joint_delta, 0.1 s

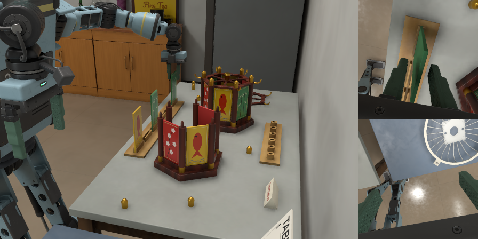R joints -17 128 27 105 121 -77 29, 412 -381 371, 0 0 -100, 0 -100 0, 110. L joints 70 87 -75 72 94 -75 75, 337 688 150, 0 -1 -100, 100 1 0, 30. Torso joints 508. Base. Camera 838 -898 690, -26 87 -42, 96 29 0

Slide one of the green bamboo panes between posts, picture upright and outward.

R500499500500500500500500 L485491493490504523497500 B500500500
